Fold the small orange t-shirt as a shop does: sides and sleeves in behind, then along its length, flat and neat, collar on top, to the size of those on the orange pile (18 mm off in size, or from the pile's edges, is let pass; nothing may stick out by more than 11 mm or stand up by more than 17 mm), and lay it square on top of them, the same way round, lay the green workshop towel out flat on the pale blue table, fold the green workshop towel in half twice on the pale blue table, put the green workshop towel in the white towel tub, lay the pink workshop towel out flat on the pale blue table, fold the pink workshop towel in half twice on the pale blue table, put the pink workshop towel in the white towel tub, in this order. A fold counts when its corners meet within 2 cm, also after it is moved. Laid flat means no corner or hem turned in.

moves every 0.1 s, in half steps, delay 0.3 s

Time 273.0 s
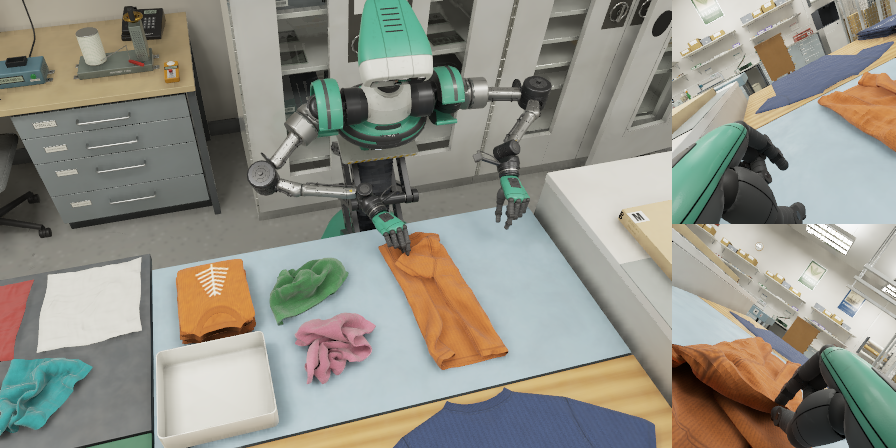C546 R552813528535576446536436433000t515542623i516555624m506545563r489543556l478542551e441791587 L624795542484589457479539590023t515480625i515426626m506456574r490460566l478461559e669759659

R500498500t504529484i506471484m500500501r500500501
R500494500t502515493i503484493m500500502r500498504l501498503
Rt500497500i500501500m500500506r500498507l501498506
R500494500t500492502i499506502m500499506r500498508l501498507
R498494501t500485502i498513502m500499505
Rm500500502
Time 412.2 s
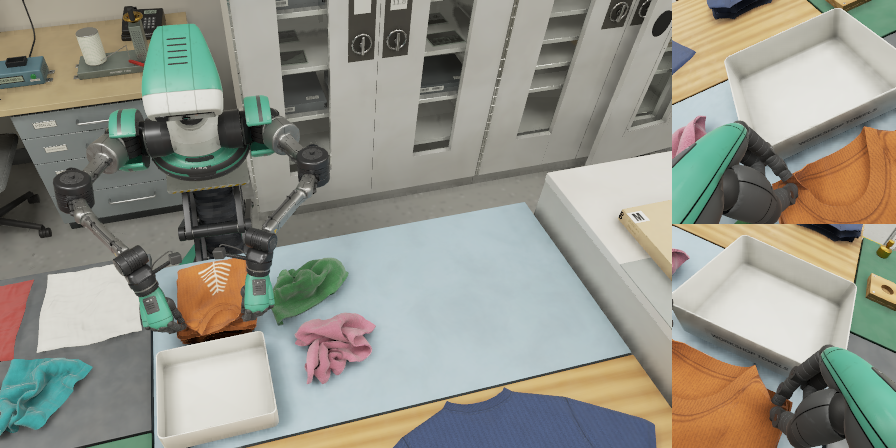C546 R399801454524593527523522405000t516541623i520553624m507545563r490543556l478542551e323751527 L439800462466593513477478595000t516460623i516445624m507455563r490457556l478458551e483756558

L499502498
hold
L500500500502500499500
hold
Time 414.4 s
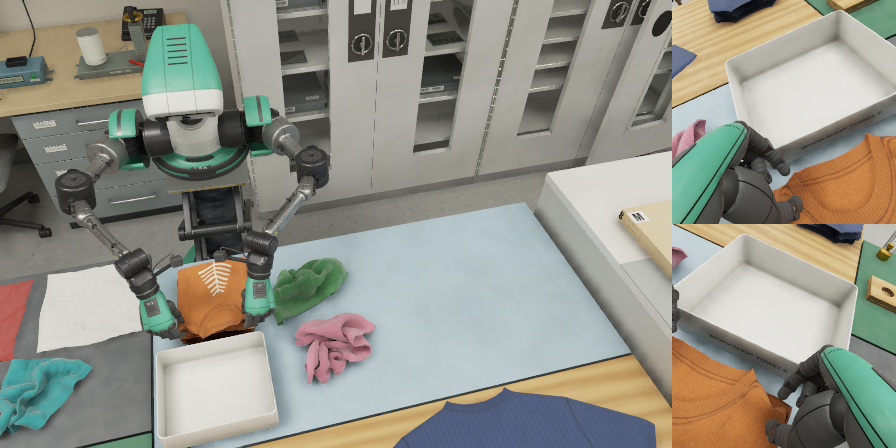C546 R400802453523594526524520405012t515527624i515566625m506544574r490540566l479540559e324751526 L439801460466593511477480595013t515473624i515434625m506457574r490460566l479461559e483756557

R491468488483500495500i499502500 L510472492483500495500
R486462492486500497500 L512468498487500494500e516484515
R482460498490500497500t500499500i500501500 L511468502492500496500i499499500e510480511
R479458501493500498500i500501500 L511468507495500498500
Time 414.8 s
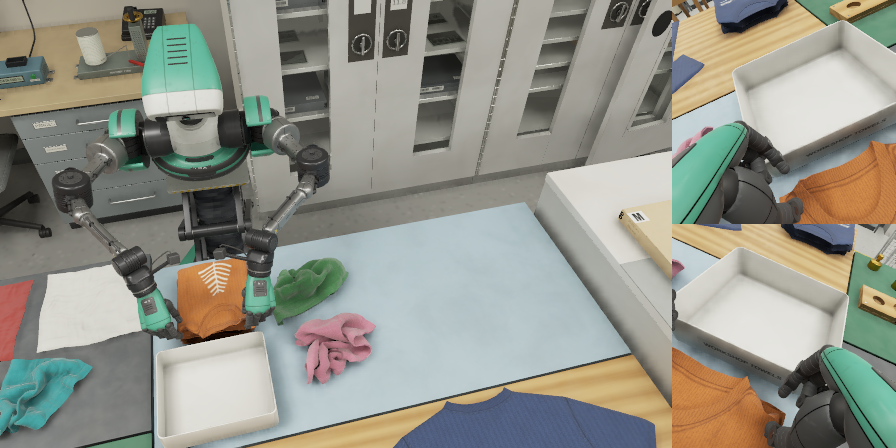C546 R399798450526595518524512404017t515525624i515569625m506544574r490540566l479540559e321749527 L441797458469595504476488596017t515476624i515431625m506457574r490460566l479461559e484755559

R477458502493500498500 L512468508494500496500i500499500
R478460504495500498500 L510470511494500496500
R474460505495500498500t500499500i500501500 L509468514495500498500t500501500i500499500
R472462510496500500500 L508472516495500498500
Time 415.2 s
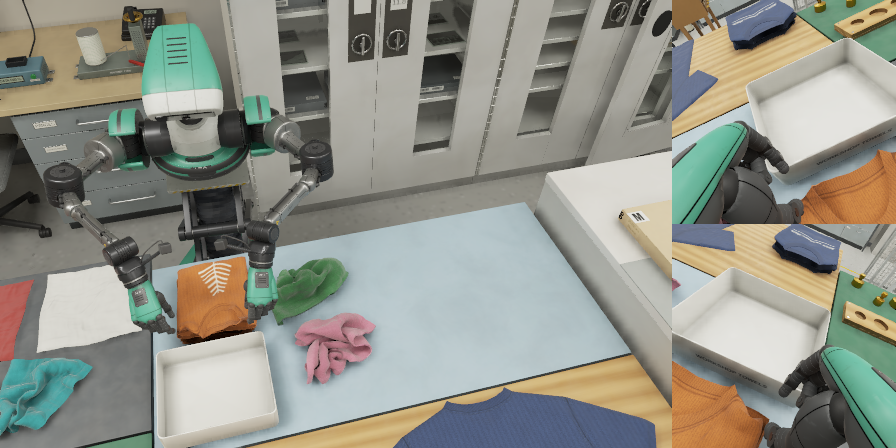C546 R395790450527595512524506403018t515524624i515570625m506544574r490540566l479540559e316746529 L443791458471596499476494597018t515476624i515431625m506457574r490460566l479461559e487751561

R471462513496500500500 L509472520494500496500
R468462518495500498500 L507472525494500496500
R465462521493500498500t500499500 L507474531495500498500i500499500
R463462526493500498500 L507476536495500498500
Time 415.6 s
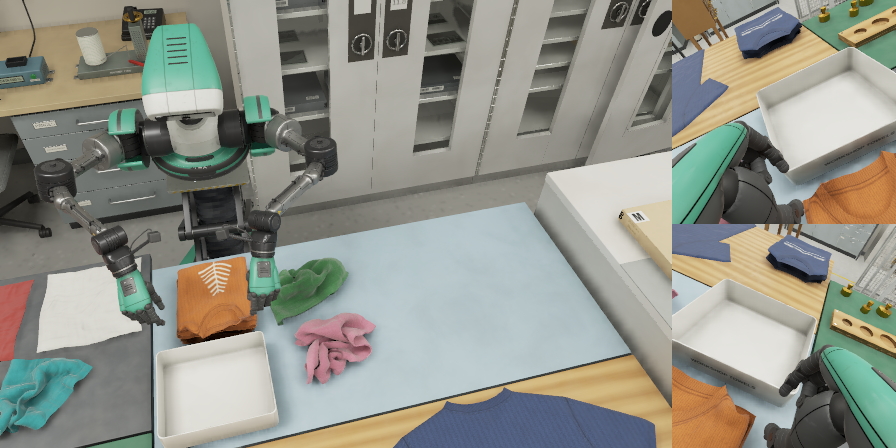C546 R390783451529595509524502403019t515523624i515571625m506544574r490540566l479540559e310744531 L445785461474596495476498597019t515477624i515430625m506457574r490460566l479461559e490749564

R462464531496500500500e455484527 L504478541497502497500e519496516
R461466533496500500500 L503480544497502497500e527490533
R464472535496500500500i500501500 L501484544497500497500t501501500e524486532
R469482531e464498524 L501490538497500497500
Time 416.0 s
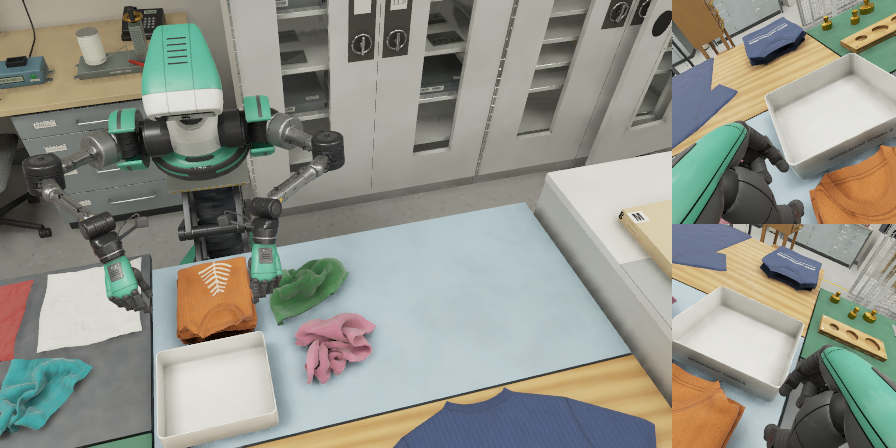C546 R382775456530595505523497403020t515523624i515571625m506544574r490540566l479540559e301741536 L447781468476597492476502597019t515477624i515429626m506457574r490460566l479461559e495748569

R479482523497500499500 L500488528497500499500t500501500
R488490513
L501500508
hold
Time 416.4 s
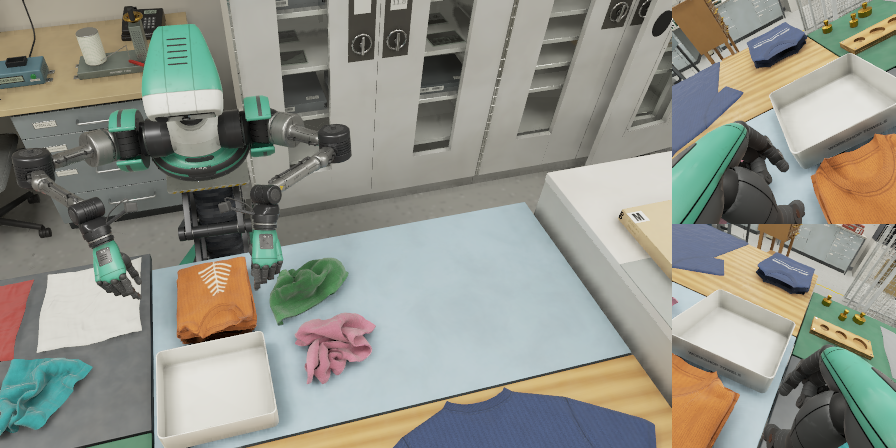C546 R376771462530595502523495403020t515522624i515572625m506544574r490540566l479540559e293740541 L447778475478597489476506597020t515478624i515429626m506457574r490460566l479461559e500746575

R500500500
hold
Lt504498501i500497500m500500501
Lt529484498i500479499m499498517r500501505l500500501
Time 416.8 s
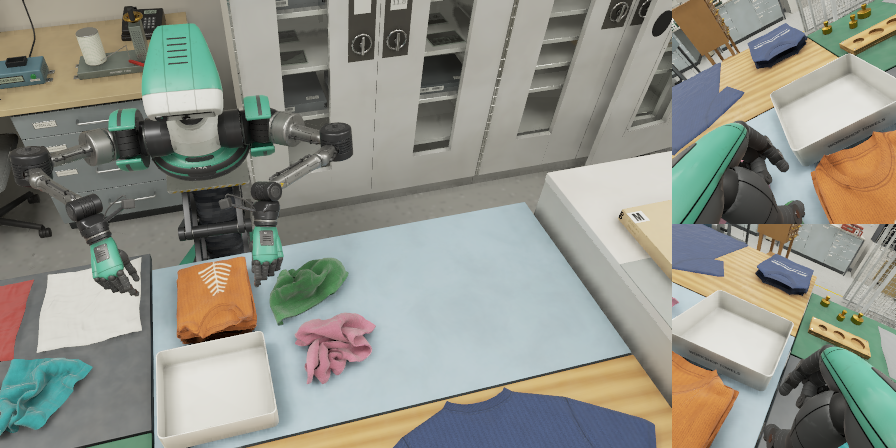C546 R376771462530595502523494403020t515522624i515572625m506544574r490540566l479540559e292740542 L447778476477597489476505597020t515478624i515429626m506457574r490460566l479461559e500746576

Lt548464485i501452490m498473544r498493532l500501514
Lt545447468i506443479m497421543r494453553l493480540
Lt518441457i509459479m499402512r490408532l481438537
Lt493453464i509479485m500422480r493412499l480419507
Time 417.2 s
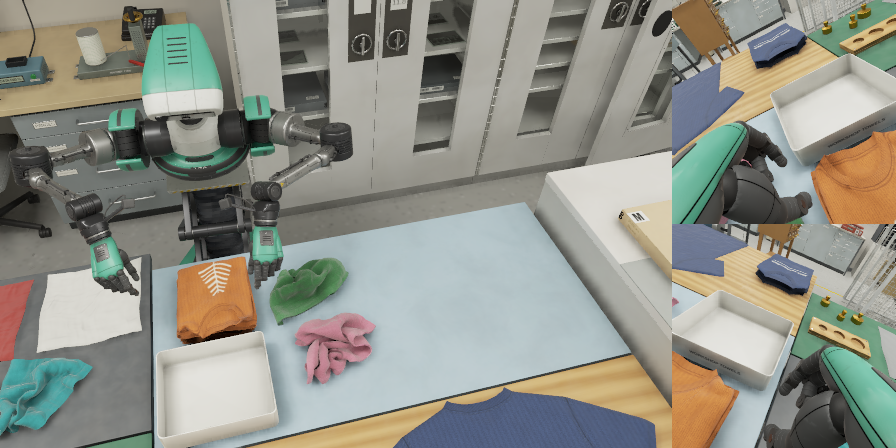C546 R376770462530595502523494403020t515522624i515572625m506544574r490540566l479540559e292740542 L447778476477597489476505597019t546462622i515404624m505452598r491461578l479462563e500746576

Li506491492m501465478r500450481l486443487
Lt491490492i503493493l499479487
Lt494496499m500497497r501492493l501493493
L500502500499502498500
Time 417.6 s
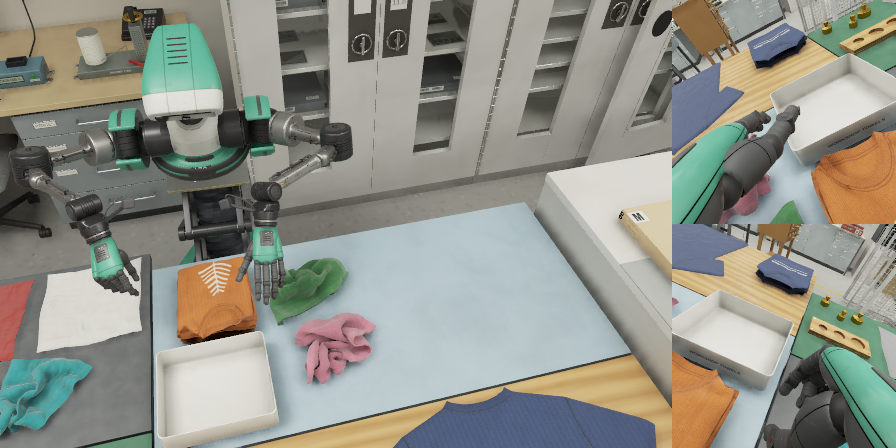C546 R376770462530595502523494403020t515522624i515572625m506544574r490540566l479540559e292740542 L447778476477597489476505597030t561400576i526361602m504349605r481365606l459384592e500746576

L497504499497508499500r500495496
L493510498495514498500m500499499r500497497
L490514497490520495500t501500500m500499498
L488518496487526494500
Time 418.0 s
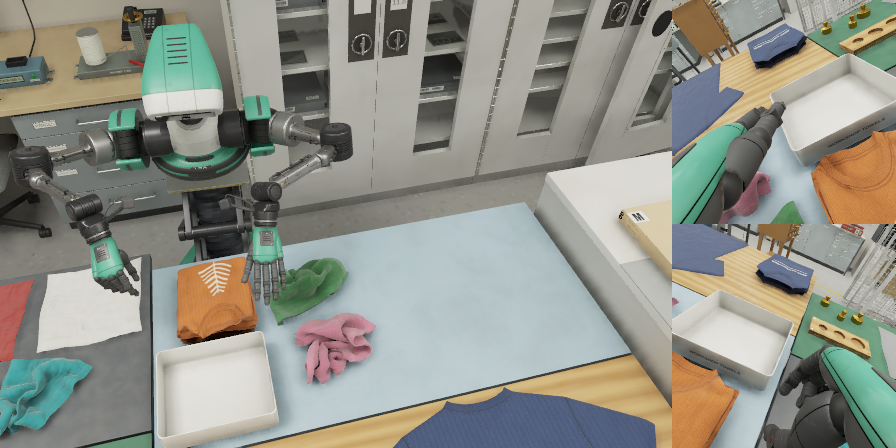C546 R376770462530595502523494403020t515522624i515572625m506544574r490540566l479540559e292740542 L447778476478597489478506597030t556396575i527357597m504346602r482356599l460377585e500746576

L487522494486530492500t501500500
L485524495486530492500t499500500m500499498
L485524495486530492500t499500500m500499498
L483522495486532492500t499500500m500498497
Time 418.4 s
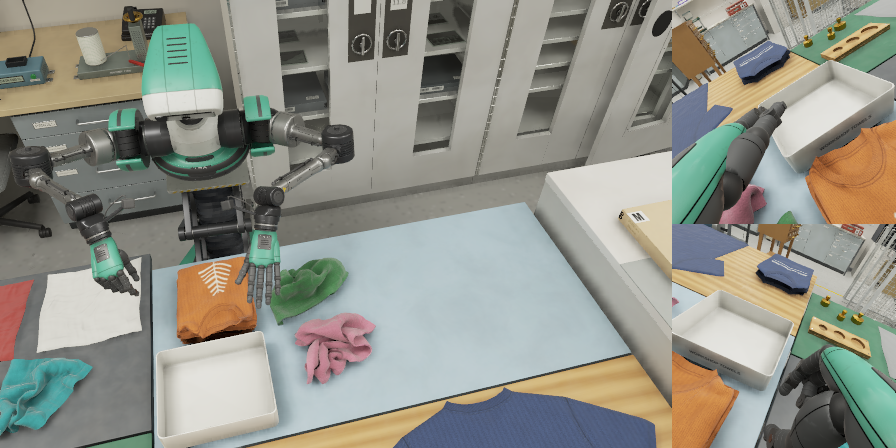C546 R376770462530595502523494403020t515522624i515572625m506544574r490540566l479540559e292740542 L445782475480597485495514599029t557397574i527357597m504348604r482355597l460377585e502750577

L483524495486532492500
L483524495485532493500m500497496
L483524495485530495500
L483522494487530494500
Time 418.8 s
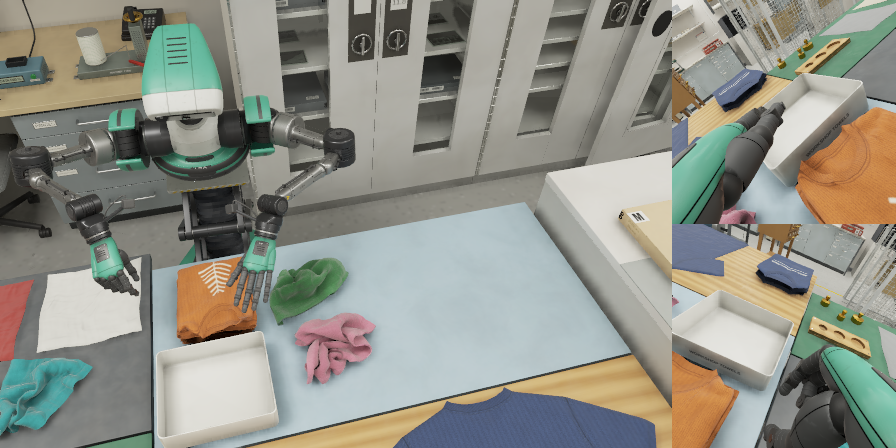C546 R376770462530595502523494403020t515522624i515572625m506544574r490540566l479540559e292740542 L442787474482596481518523596028t555396574i527357597m504349606r482355597l460377585e503753577

L481520494486532492500e498512494
L482522496486532492500e499512496
L482522496486532492500
L481522494489532498500
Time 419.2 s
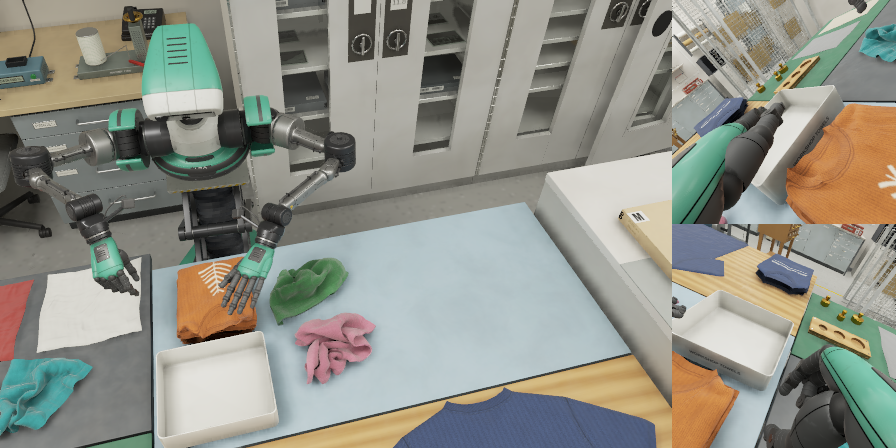C546 R376770462530595502523494403020t515522624i515572625m506544574r490540566l479540559e292740542 L438791472481595476539530587028t555396574i527357597m504349606r482355597l460377585e503757576

L479522495492534501500
L480520492494534507500
L476518492494534507500
L476518492494534507500
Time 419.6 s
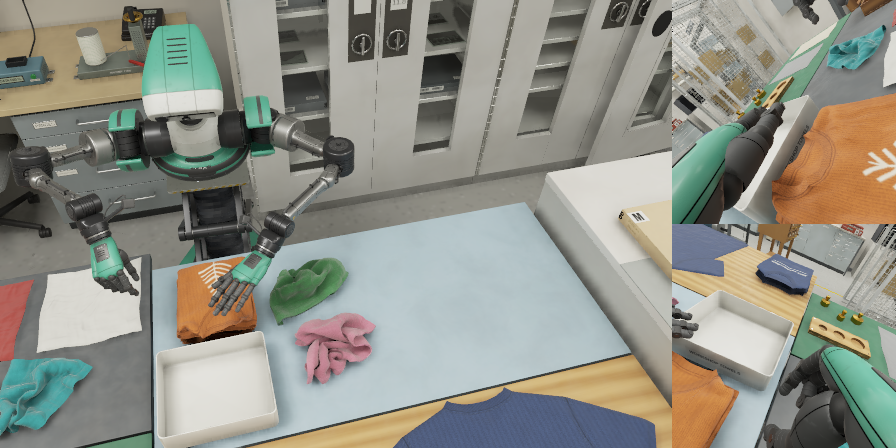C546 R376770462530595502523494403020t515522624i515572625m506544574r490540566l479540559e292741542 L434796471478594473558535573028t555396574i527357597m504349606r482355597l460377585e501762574

L472518493494534507500
L474518493496534508500
L474518493496534508500
L476518492494536507500
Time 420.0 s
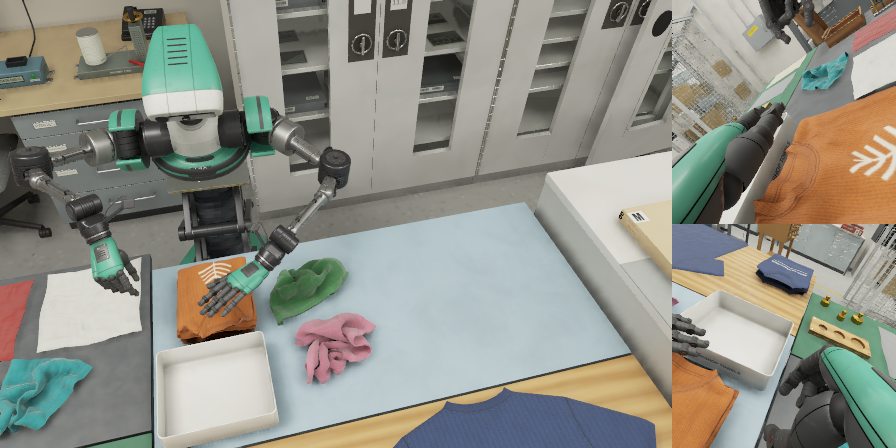C546 R376770462530595502523494403020t515522624i515572625m506544574r490540566l479540559e292741542 L429799470467591476572541556028t555396574i527357597m504349606r482355597l460377585e497770570

L478522493494534507500e453520464
L483524494494534507500e448514462
L487524494496534506500
R500500500 L491532493496528506500
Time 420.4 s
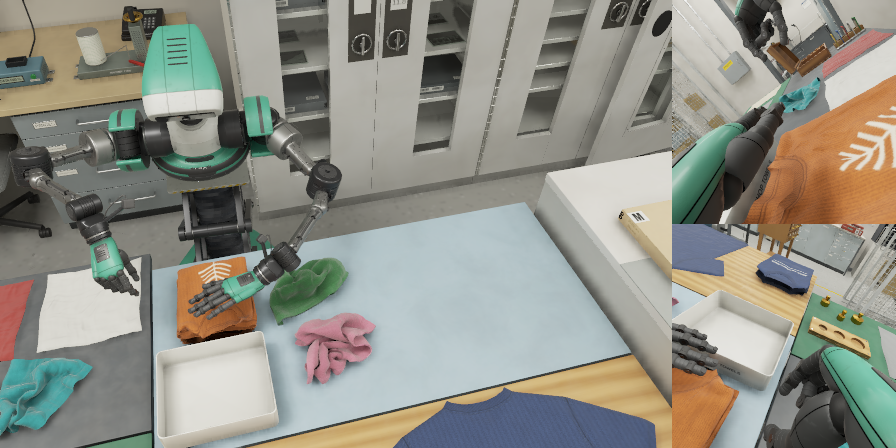C546 R376770462530595502523494403020t515522624i515572625m506544574r490540566l479540559e292740542 L423803468457589482581546536028t555396574i527357597m504349606r482355597l460377585e488777563

L495538487
L499546485500504500500
L501546485
L502548489500500500500
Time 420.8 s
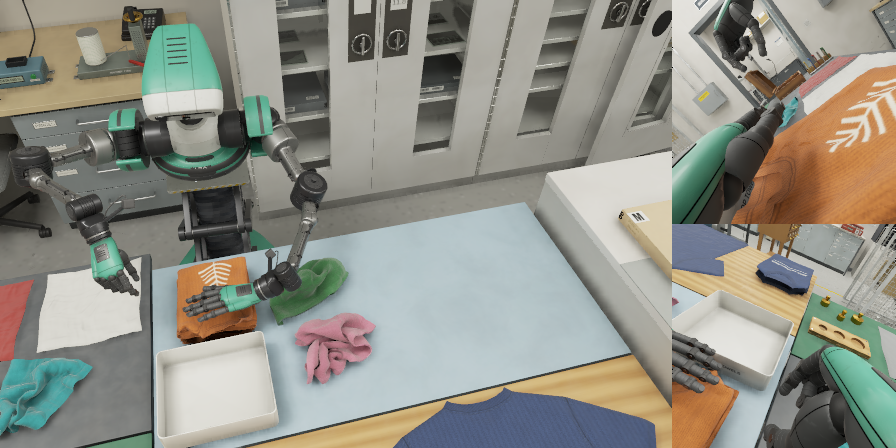C546 R376771462530595502523495403020t515522624i515572625m506544574r490540566l479540559e292740542 L421809467451586488584551520028t555396574i527357597m504349606r482355597l460377585e477779556

L502546493
L501540497
L500528500
L500518500
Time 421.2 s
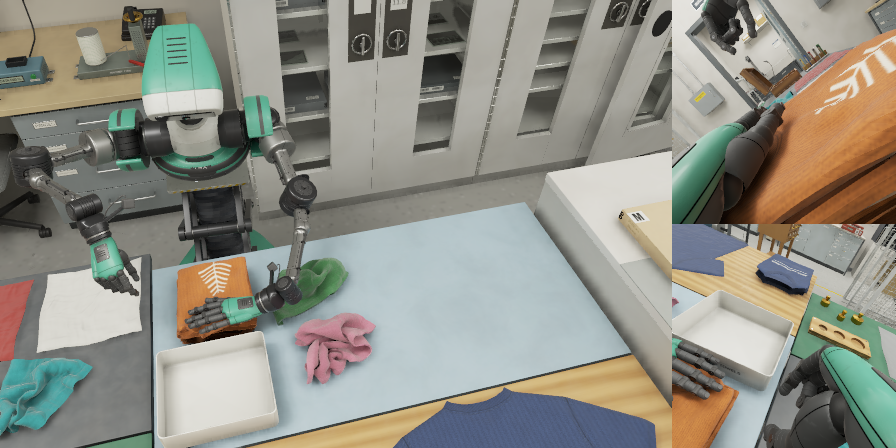C546 R376770462530595502523495403020t515522624i515572625m506544574r490540566l479540559e292740542 L421819464450586489584551520028t555396574i527357597m504349606r482355597l460377585e470781553

hold
hold
Lm500496495
Lt501500500m500496494
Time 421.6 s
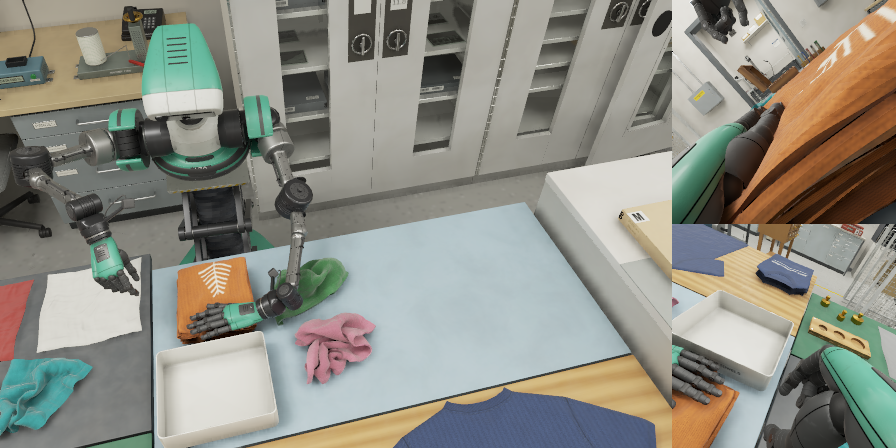C546 R376770462530595502523494403020t515522624i515572625m506544574r490540566l479540559e292740542 L421823464450586489584551520028t555396574i527356597m504349605r482355597l460377585e468782553

Lm501496494
Lm500498496
Lm500498498
hold
L500490500
L501478502m500498497
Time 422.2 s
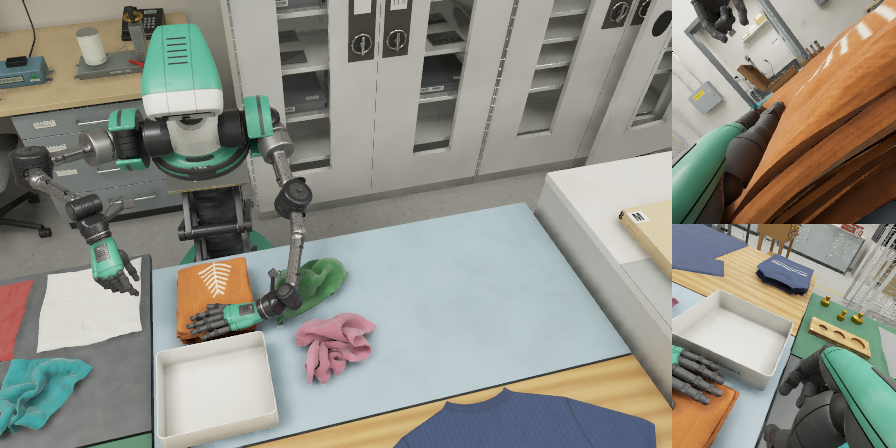C546 R376770462530595502523494403020t515522624i515572625m506544574r490540566l479540559e292740542 L421823464451586489584551520029t556396574i527356597m504348604r482355597l460377585e468782553

L501460502
L499450503t499500500
L499444503m500499498e525476504
L498448505
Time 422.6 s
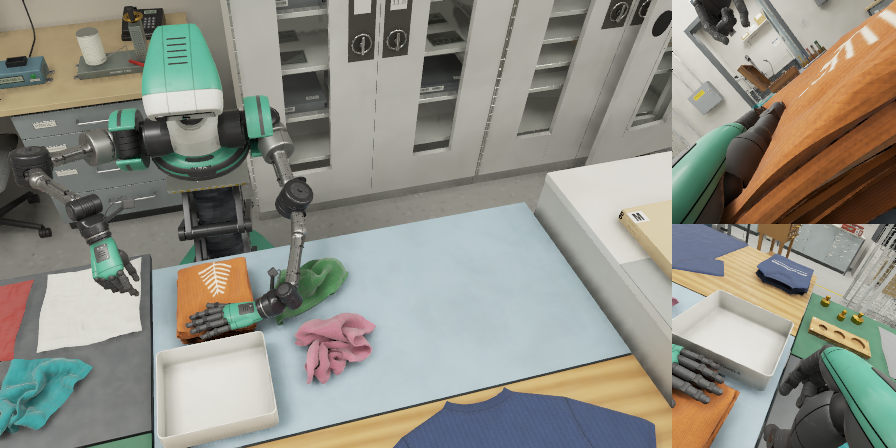C546 R376770462530595502523495403020t515522624i515572625m506544574r490540566l479540559e292740542 L422820464451586489584550520030t556396574i527356597m504346602r482355597l460377585e470782554

L497458510500498500500m500499498
L494470517
L490480531500496500500
L483486547500496500500
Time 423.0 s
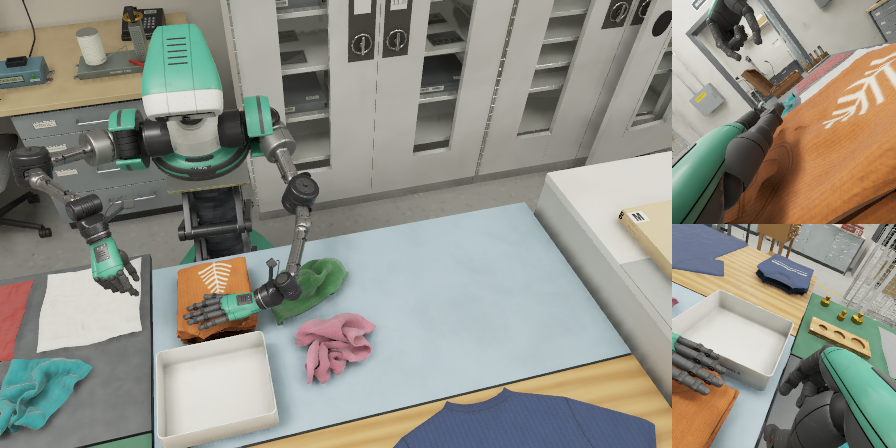C546 R376770462530595502523495403020t515522624i515572625m506544574r490540566l479540559e292740542 L421810465451586488584550520028t555396574i527356597m504348605r482355597l460377585e475778555

L477488560500496500500
L476490567
L476492567501498502500e551502545
L477496564501496502500e546498543
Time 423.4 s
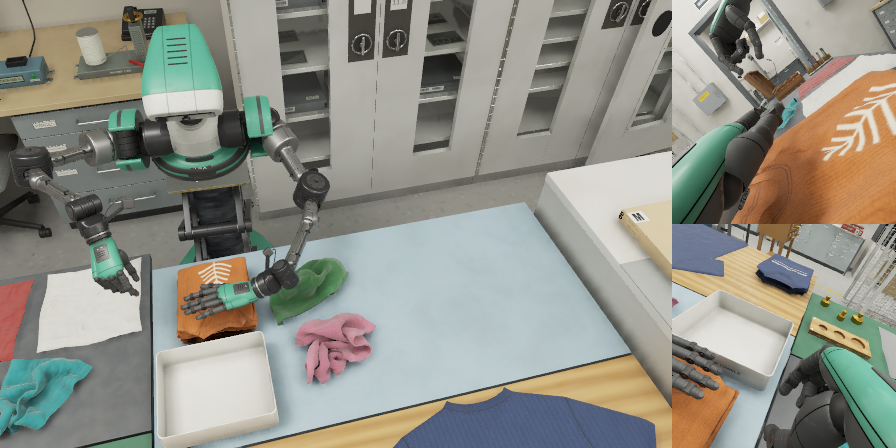C546 R376770462530595502523495403020t515522624i515572625m506544574r490540566l479540559e292741542 L419806472452587487584550522028t555396574i527356597m504349606r482355597l460377585e486780562

L476502562e538498539
L477506564500500500500
L477510564
L478514561
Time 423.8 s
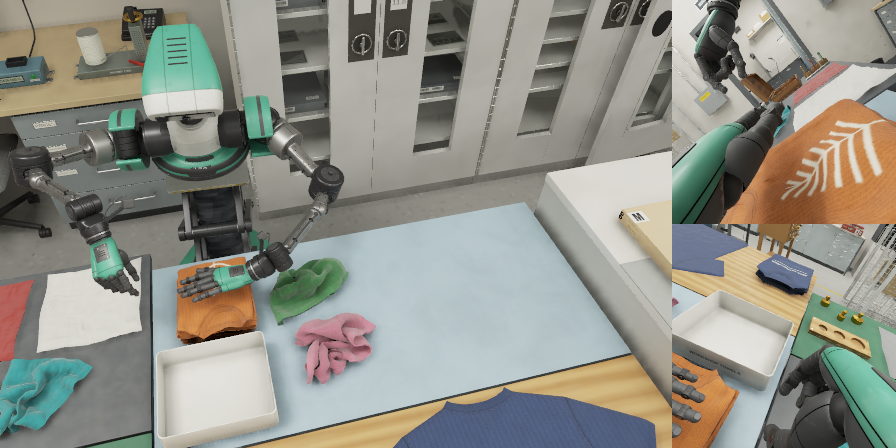C546 R376770462530595502523495403020t515522624i515572625m506544574r490540566l479540559e292740542 L414805485452586486583550524028t555396574i527356597m504349606r482355597l460377585e495780571

L479518553
L484520542
L488528532
L495536521
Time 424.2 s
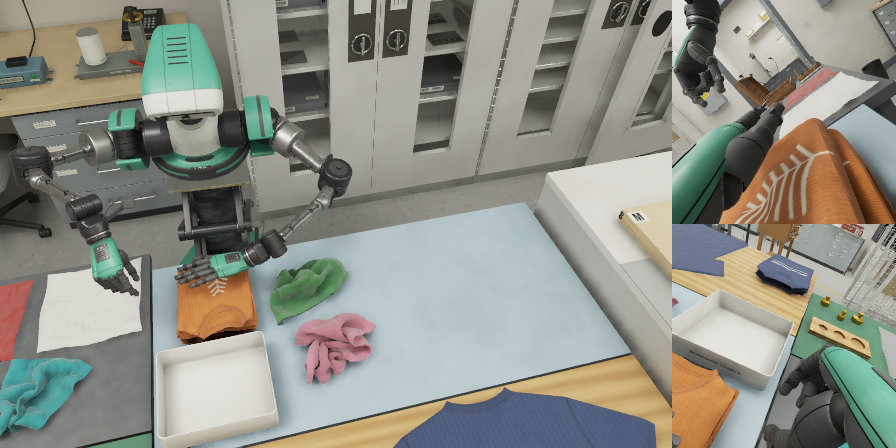C546 R376770462530595502523495403020t515522624i515572625m506544574r490540566l479540559e292740542 L410807497452586485583550524028t555396574i527356597m504349606r482355597l460377585e500781577

L496544512e500512506
L498548507
L500544504
L500536504
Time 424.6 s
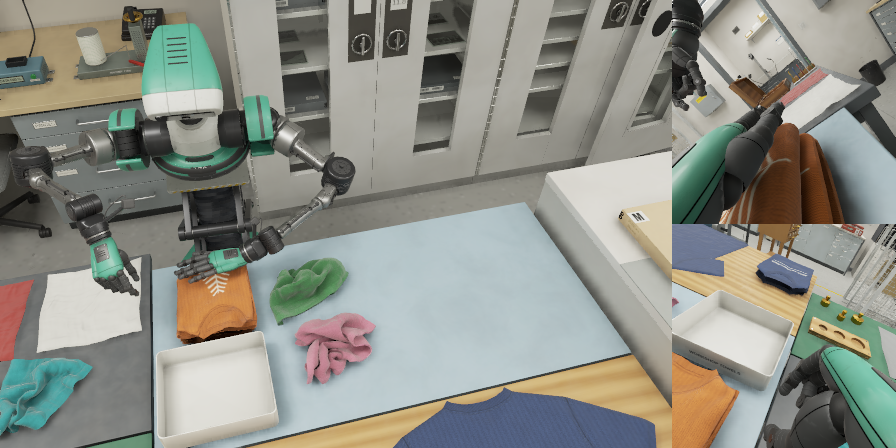C546 R376770462530595502523495403020t515522624i515572625m506544574r490540566l479540559e292740542 L408814503452586486583550524028t555396574i527356597m504349606r482355597l460377585e501783580

L499520503
hold
Lt501500500
hold
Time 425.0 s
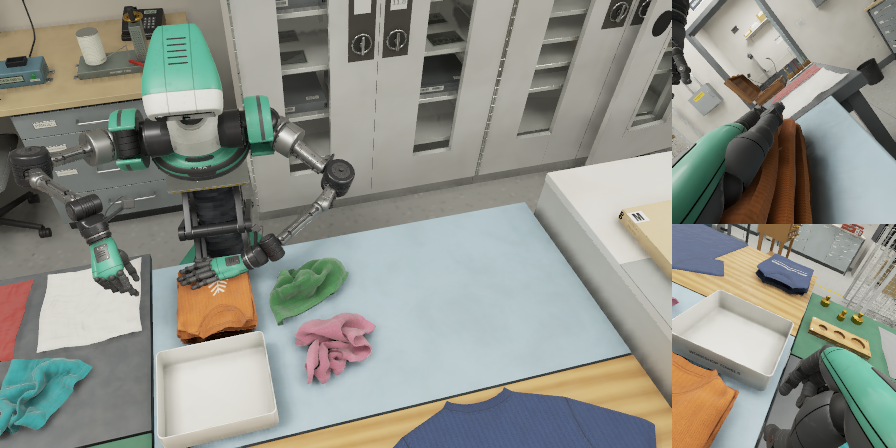C546 R376770462530595502523494403020t515522624i515572625m506544574r490540566l479540559e292740542 L407822504451586486583551524028t555396574i527356597m504349606r482355597l460377585e501786581

Lm500496495
Lm500496494
hold
Lt499500500m500497497
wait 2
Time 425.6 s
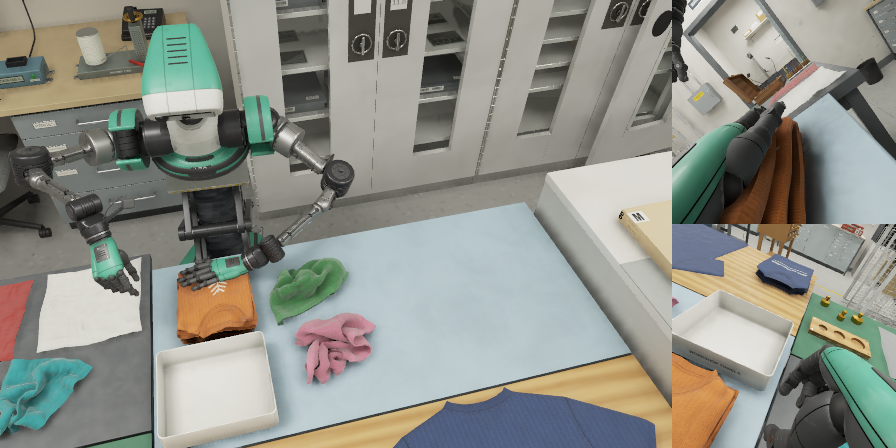C546 R376770462530595502523494403020t515522624i515572625m506544574r490540566l479540559e292740542 L407822504452586486583550524029t556396574i527356597m504348604r482355597l460377585e501786581

hold
Lt500500501
Lm500501500
L500502500
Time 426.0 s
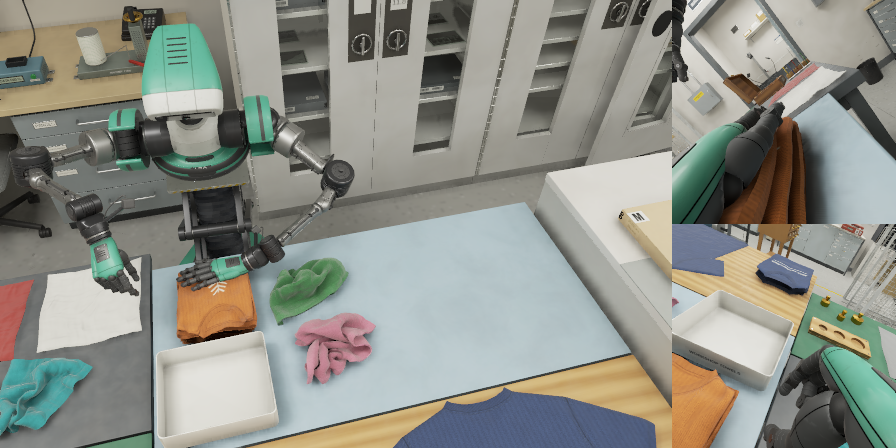C546 R376770462530595502523494403020t515522624i515572625m506544574r490540566l479540559e292740542 L407822504452586486583550524030t555396574i527356597m504345601r482355597l460377585e501786581

L500504500501500497500m500501501
L502506499t501500500i500501500
L502508499501500497500
L502508499501500497500t500500499
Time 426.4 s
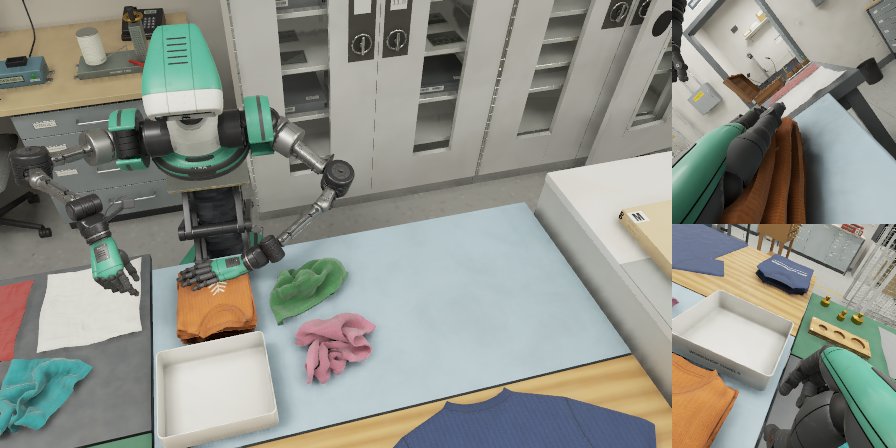C546 R376770462530595502523494403020t515522624i515572625m506544574r490540566l479540559e292740542 L407822504452587486583550524030t556396575i527356597m504346601r482355597l460377585e501786581

L501508502t497499500l501501500
L501508502501502497500t495498500l501501501
L501508502501502497500i500500501
Lt501500500
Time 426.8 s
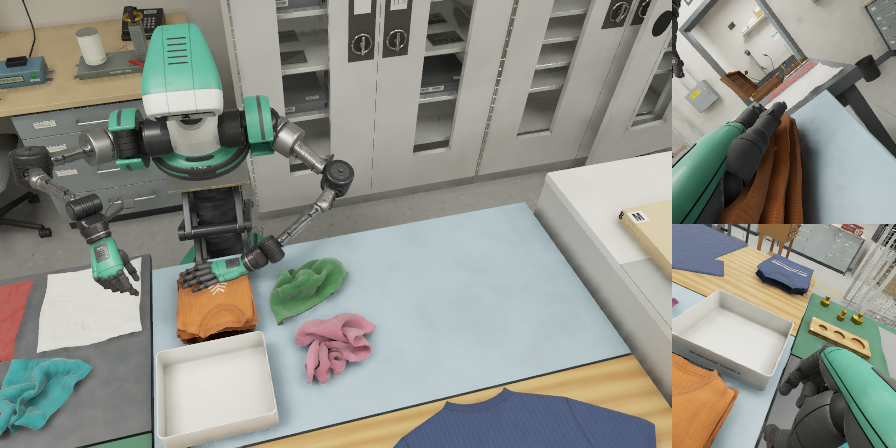C546 R376770462530595502523494403020t515522624i515572625m506544574r490540566l479540559e292740542 L408823504454588486584548524030t557397574i527357596m504347602r482355597l460377585e500786581

Li500501502
L500504500502500499500r501501501
hold
Lt502501499
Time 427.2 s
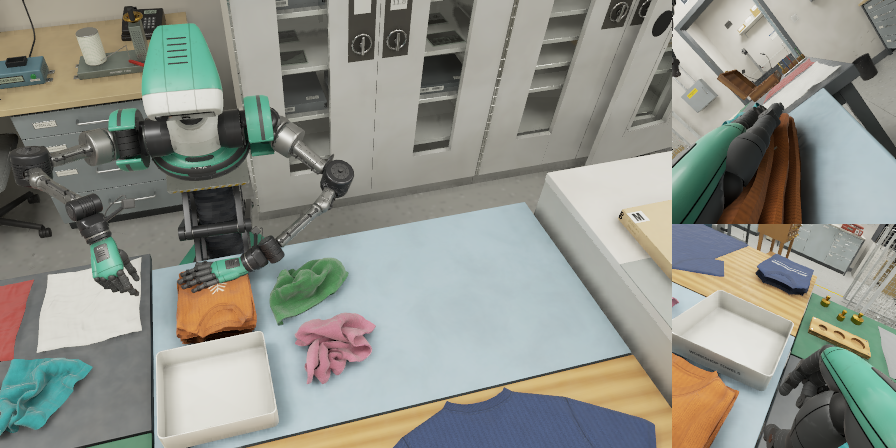C546 R376770462530595502523494403020t515522624i515572625m506544574r490540566l479540559e292740542 L408824504454588487585547524029t555396575i527356596m504347602r482355597l460377585e500786580

Li499502502
L502502499t501500500l500501502
L500492500
L500478500
L500462500t499500500l501500500
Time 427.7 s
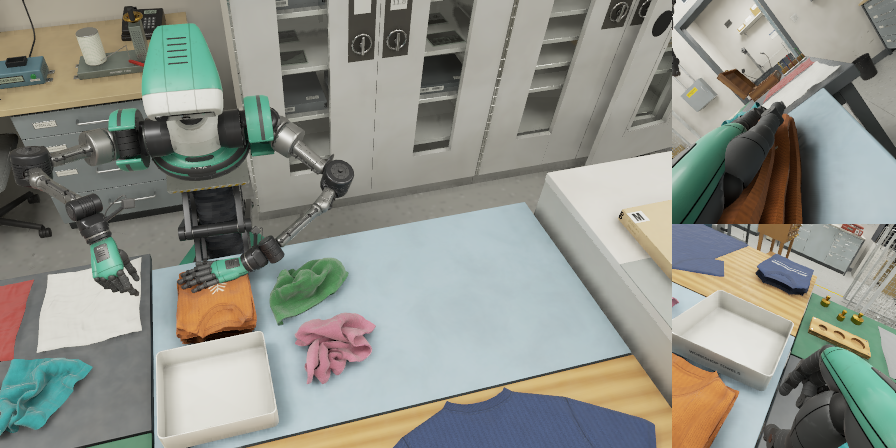C546 R376770462530595502523494403020t515522624i515572625m506544574r490540566l479540559e292740542 L408824504455588487585547524030t557397574i527357597m504347602r483355597l460377585e500786580

L502448499l500499499e508472497
L502438499t499500500i500499499
L504436500500496500500r499500500
L506440500504490499500l499499498
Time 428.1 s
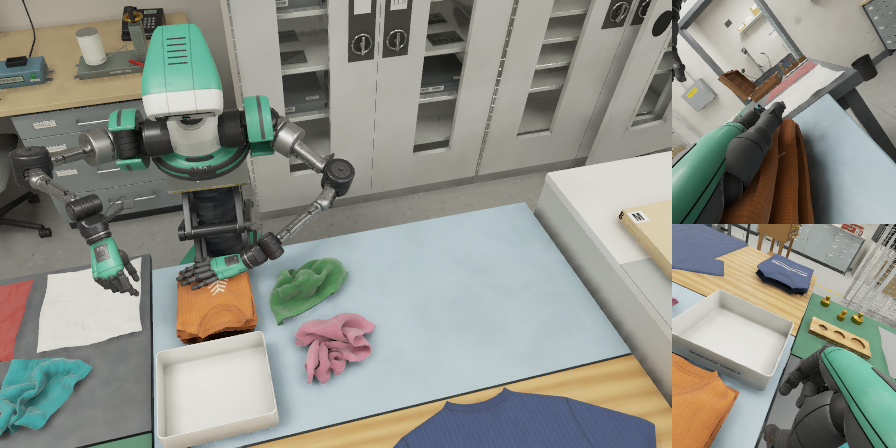C546 R376770462530595502523495403020t515522624i515572625m506544574r490540566l479540559e292740542 L408818504455588487585547524029t556396574i526358598m504347602r483355598l461377586e501783580

L508442499507482495500
L511444500511476494500
L515444501511470494500l500499499
L522446501511470494500e519446516
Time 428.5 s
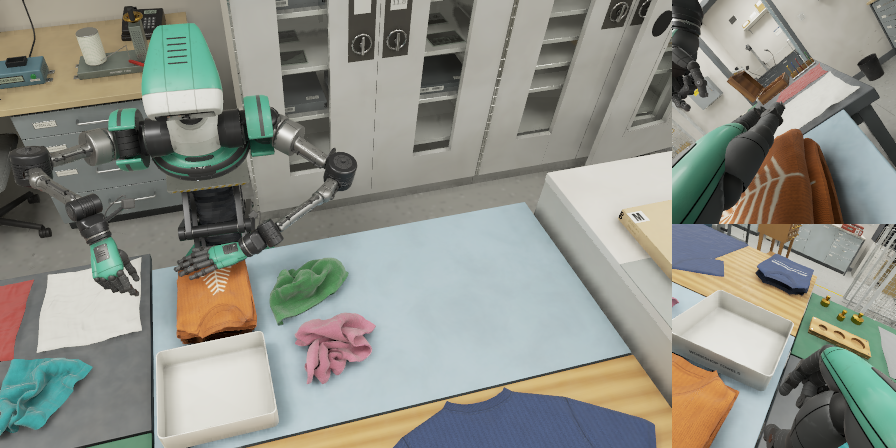C546 R376770462530595502523495403020t515522624i515572625m506544574r490540566l479540559e292740542 L409806504457589487584545531029t555396574i526357597m504347602r482355598l460377586e503776580

L528448500511470494500
L534450500512470493500l500499498
L539448501512470493500
L544450499512470493500
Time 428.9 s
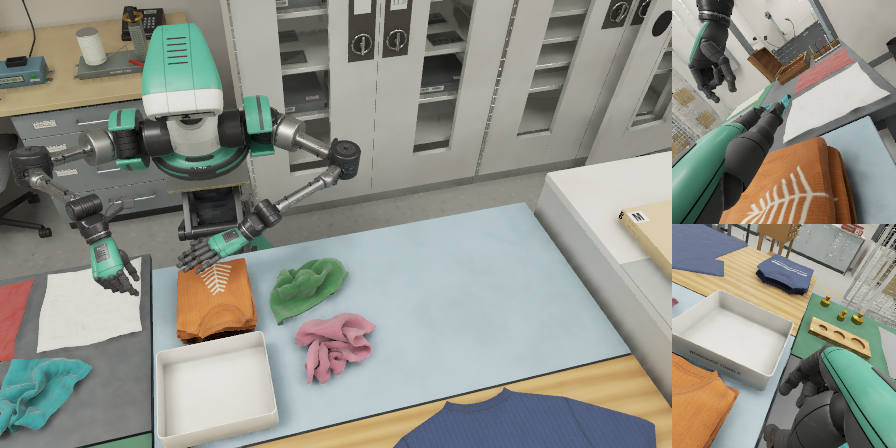C546 R376771462530595502523495403020t515522624i515572625m506544574r490540566l479540559e292741542 L414795504464592485578538550029t555396574i526357597m504347602r482355598l460377585e507766583

L549454499512470491500l500499499
L553456500512470491500
L558458500512470493500l500498498
L561460499511470494500l500498498
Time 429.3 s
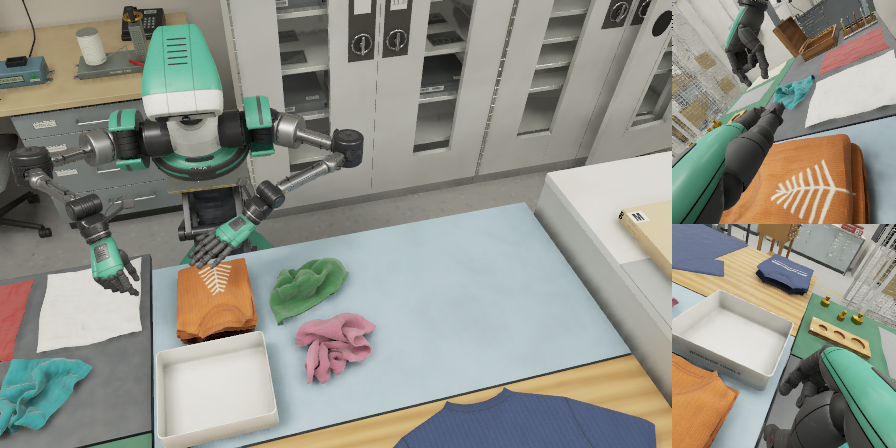C546 R376770462530595502523494403020t515522624i515572625m506544574r490540566l479540559e292741542 L423786503472595486567530568029t555396574i526357597m504347602r482355598l460378587e509759588

L568462499510470492500e506476523
L571464497512470491500e506476521
L574466498512472493500
L571472497511474494500l500501501
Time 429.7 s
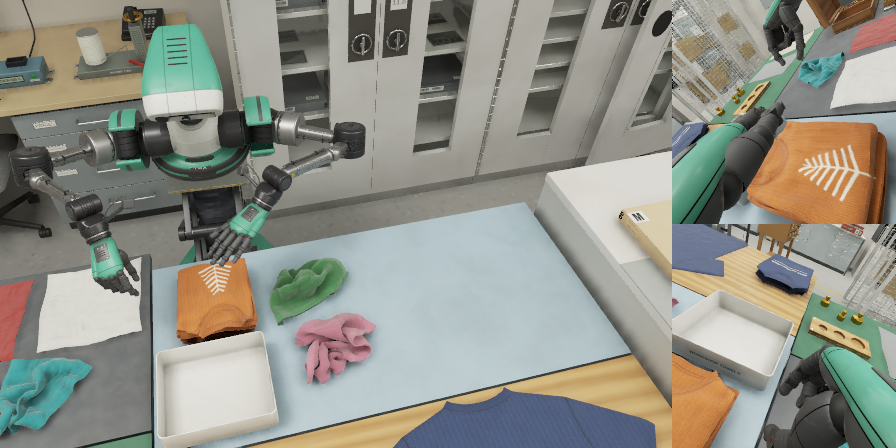C546 R376770462530595502523495403020t515522624i515572625m506544574r490540566l479540559e292741542 L435778503479597488552521583029t555396574i526357597m504347602r482355598l460376584e511755592

L565476497509476495500
L552482498507480495500l500501501
L537488501507486495500
L520492501
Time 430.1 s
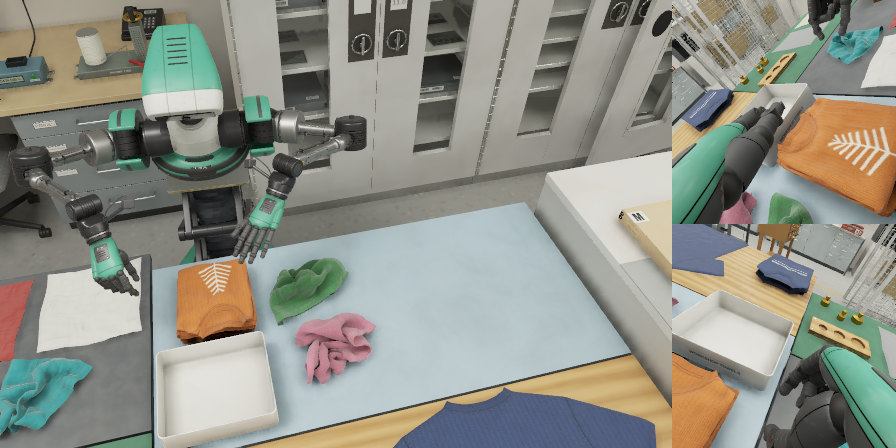C546 R376770462530595502523495403020t515522624i515572625m506544574r490540566l479540559e292740542 L450772502485599492536513592029t555396574i526357597m504347602r482355598l460377585e512752596

L506498500
hold
hold
hold
